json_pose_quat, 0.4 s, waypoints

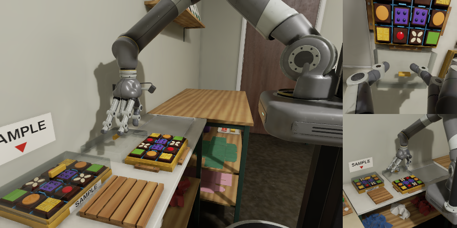R 616 45 92, -1 4 -100, -4 100 4, 53, tips 0 -39 176, 30 125 157, 0 37 178, -30 123 159. Camera 241 657 336, 31 -91 -28, -95 -32 0
{"arm": {"position": [0.616, 0.045, 0.092], "rotation": [0.003, 0.021, -1.000, -0.019], "gripper": 0.053, "thumb": [0.000, -0.039, 0.176], "index": [0.030, 0.125, 0.157], "middle": [0.000, 0.037, 0.178], "ring": [-0.030, 0.123, 0.159]}}

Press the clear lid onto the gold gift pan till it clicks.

{"arm": {"position": [0.668, 0.068, 0.079], "rotation": [-0.001, 0.025, -0.999, -0.020], "thumb": [0.000, -0.040, 0.176], "ring": [-0.030, 0.125, 0.157]}}
